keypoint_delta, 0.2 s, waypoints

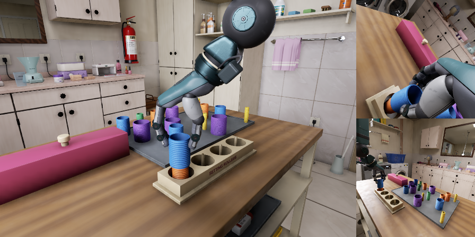R -2 167 384, 2 100 4, -92 0 39, 37, tips 16 20 124, 24 71 125, 7 72 126. Camera 274, -1 30 95, 100 2 0

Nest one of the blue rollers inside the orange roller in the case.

R501525503484500498512500490t500507499i499498500m500495499
